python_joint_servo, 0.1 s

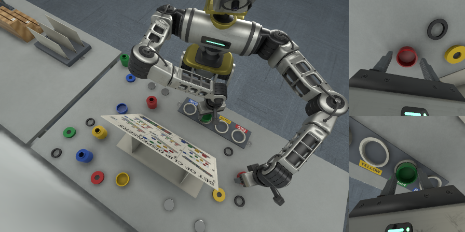R joints 102 1 -109 106 -82 69 -109, 309 61 37, 0 1 -100, 50 -86 -1, 52. L joints 91 42 -102 72 -85 79 -120, 539 284 28, 0 -1 -100, 50 -86 1, 74. Torso joints 335. Base. Camera 668 -24 744, -40 -8 -91, -29 96 4
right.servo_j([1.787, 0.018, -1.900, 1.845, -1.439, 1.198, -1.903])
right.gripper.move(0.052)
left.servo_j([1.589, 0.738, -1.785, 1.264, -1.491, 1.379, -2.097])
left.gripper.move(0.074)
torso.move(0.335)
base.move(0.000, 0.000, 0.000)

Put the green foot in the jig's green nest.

right.servo_j([1.777, 0.014, -1.911, 1.843, -1.453, 1.189, -1.898])
right.gripper.move(0.042)
left.servo_j([1.582, 0.738, -1.786, 1.263, -1.495, 1.371, -2.097])
